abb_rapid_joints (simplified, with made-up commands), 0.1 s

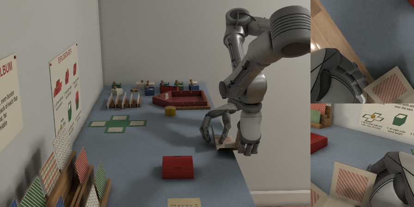R joints 93 52 -107 125 -160 53 -45, 560 -58 21, 14 43 -89, 99 0 16, 28, tips 15 30 134, 25 74 135, 7 74 135, -12 75 132. L joints 103 51 -115 113 -79 46 -18, 481 59 43, 1 -70 -71, 1 -71 70, 22, tips 15 -32 134, 25 -70 135, 7 -69 135, -11 -70 131. Torso joints 628. Base. Camera 736 1537 591, 2 -97 -26, -100 -2 -3
T_ROB_R: MoveAbsJ [93.1,51.5,-106.6,124.9,-160.3,53.3,-44.6], v10, fine, tool0;
T_ROB_R: g_MoveTo 28.2;
T_ROB_R: Set_thumb [15.1,29.6,134.0];
T_ROB_R: Set_index [25.3,73.8,135.1];
T_ROB_R: Set_middle [7.0,74.3,135.5];
T_ROB_R: Set_ring [-11.9,74.7,131.5];
T_ROB_L: MoveAbsJ [103.0,50.9,-114.8,113.0,-78.6,45.7,-17.5], v10, fine, tool0;
T_ROB_L: g_MoveTo 21.5;
T_ROB_L: Set_thumb [15.5,-31.9,134.0];
T_ROB_L: Set_index [25.0,-69.7,135.1];
T_ROB_L: Set_middle [6.9,-69.4,135.4];
T_ROB_L: Set_ring [-11.2,-69.9,131.0];
Set_torso [627.6];
Set_base [0.0,0.0,0.0];

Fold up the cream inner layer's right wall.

T_ROB_R: MoveAbsJ [92.4,51.2,-106.7,124.7,-161.3,53.8,-44.5], v40, fine, tool0;
T_ROB_R: g_MoveTo 36.1;
T_ROB_R: Set_thumb [14.1,22.0,135.2];
T_ROB_L: MoveAbsJ [104.4,50.5,-112.8,111.4,-75.2,48.1,-19.2], v150, fine, tool0;
T_ROB_L: g_MoveTo 21.9;
T_ROB_L: Set_thumb [15.3,-31.0,134.3];
T_ROB_L: Set_index [24.5,-69.3,135.1];
T_ROB_L: Set_middle [7.0,-69.9,135.3];
